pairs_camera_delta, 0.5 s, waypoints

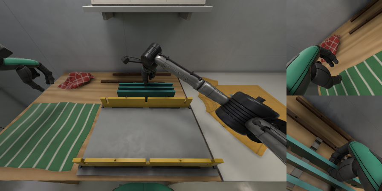R 13 -68 554, -1 76 65, 1 -65 76, 14, tips 15 32 125, 23 60 126, 6 61 126, -10 40 66, -22 39 59. L -404 -44 393, 0 71 71, -1 71 -71, 30, tips 15 -24 125, 24 -69 125, 6 -69 126, -10 -40 66, -21 -39 59. Base. Head 0 31. Camera 1199, 0 -70 -71

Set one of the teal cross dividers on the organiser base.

R: position x=+0 y=+0 z=-1 grip=-14 thumb thumb_x=+0 thumb_y=+5 thumb_z=-1 index index_x=+0 index_y=-6 index_z=+0 middle middle_x=+0 middle_y=-9 middle_z=+0 ring ring_x=+0 ring_y=+0 ring_z=+0 little little_x=+1 little_y=+0 little_z=-1 | L: grip=-1 thumb thumb_x=+0 thumb_y=+1 thumb_z=+0 ring ring_x=+0 ring_y=+0 ring_z=+0 little little_x=+0 little_y=+0 little_z=+0 | base forward=+0 left=+0 turn_left=+0.0 | head pan=+0.0 tilt=-0.1
